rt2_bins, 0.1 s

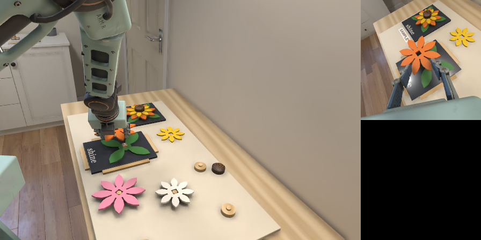R 230 442 103, -9 60 -79, 99 15 0, 62. Base. Camera 420 -256 574, 3 86 -50, 100 0 6

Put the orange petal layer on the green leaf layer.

0 136 121 123 128 128 125 156 128 128 128
